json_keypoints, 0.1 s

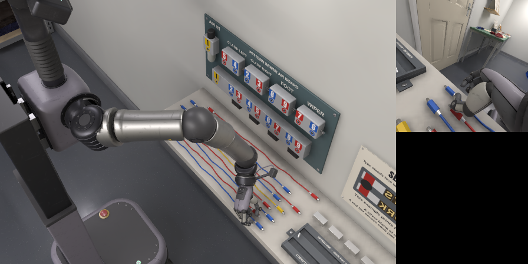R 361 -501 22, 14 -51 -85, -96 -27 0, 9, tips 15 24 90, 15 55 92, 5 37 63, -9 34 55. Base. Camera -143 -952 1269, 36 52 -77, 80 -60 -4
{"arm": {"points": [344.0, -439.7, 123.8, 375.4, -496.5, 21.9, 347.3, -504.5, 21.9], "thumb": [14.5, 23.9, 90.3], "index": [14.7, 54.9, 91.6], "middle": [5.2, 36.5, 62.6], "ring": [-8.6, 33.9, 55.5]}, "base": [0.0, 0.0, 0.000]}

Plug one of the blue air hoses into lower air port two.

{"arm": {"points": [347.9, -454.2, 107.1, 379.3, -511.1, 5.1, 351.3, -519.1, 5.1], "thumb": [14.5, 23.7, 90.3], "index": [14.7, 54.7, 91.3], "middle": [5.2, 36.6, 62.1], "ring": [-8.6, 33.9, 55.6]}}
